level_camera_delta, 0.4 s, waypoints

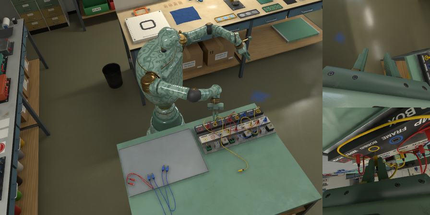R 249 1556 1150, -4 67 -74, 100 0 -6, 10. L 553 1382 1612, 59 80 -10, -14 -2 -99, 40. Base. Camera 1640, -7 77 64, 100 9 0

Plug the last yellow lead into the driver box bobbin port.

R499511499500500500490 L500499500500500500500 B500500500
